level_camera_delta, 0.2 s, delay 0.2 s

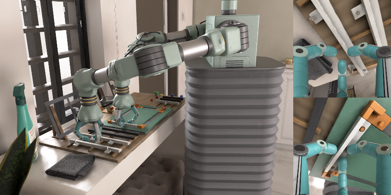R -113 471 1177, 2 100 4, 43 -4 90, 23, tips 0 -20 132, 16 10 132, -17 10 132. L -221 454 970, 0 100 0, 43 0 90, 23, tips 0 20 133, 17 -10 132, -17 -10 132. Base. Camera 504, -1 28 96, 100 3 0

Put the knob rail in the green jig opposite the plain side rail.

R517467525500519500501t500500500i501500500m500501500 L500500500500500500501i500500500m500500500 B500500500
